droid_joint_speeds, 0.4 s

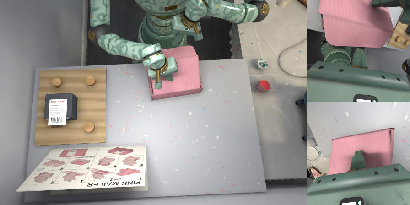R joints 46 19 -40 101 95 -123 94, 478 -69 131, 11 34 -94, 3 -94 -33, 0. L joints 56 20 -66 127 93 -117 127, 337 -20 165, 15 -37 -92, -8 -93 36, 0. Torso joints 379. Base. Camera 820 -189 1086, -25 3 -97, 18 98 -1

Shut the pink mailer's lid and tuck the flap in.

[0.00, 0.00, 0.00, 0.00, 0.00, 0.00, 0.00, 1.00, -0.11, 0.00, 0.01, -0.11, -0.16, 0.08, -0.16, 1.00, 0.000, 0.000, 0.000, 0.000]
